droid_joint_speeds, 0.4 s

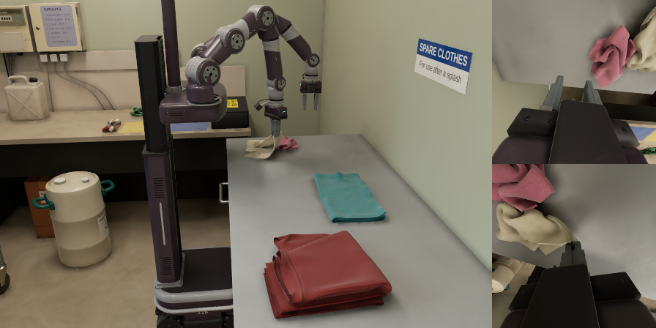R joints -31 50 2 118 2 10 -4, 360 -9 926, -1 0 -100, 55 -84 -1, 5. L joints -1 58 -4 84 0 43 -95, 552 177 985, -1 0 -100, -99 11 1, 42. Torso joints 813. Base. Camera 79 -1796 1534, 8 92 -38, 100 -9 -2

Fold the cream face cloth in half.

[0.18, -0.31, -0.13, 0.03, -0.07, 0.38, -0.31, 0.97, 0.00, 0.00, 0.00, 0.00, 0.00, 0.00, 0.00, 0.56, 0.000, 0.000, 0.000, 0.000]
